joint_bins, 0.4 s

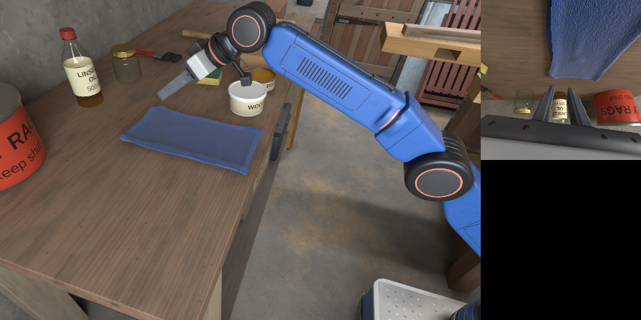R joints -87 47 22 6 63 1, 310 1025 988, -5 75 -66, -99 3 12, 30. Camera -265 672 1371, 71 18 -68, 30 -95 5

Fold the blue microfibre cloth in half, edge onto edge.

128 96 173 129 116 127 139
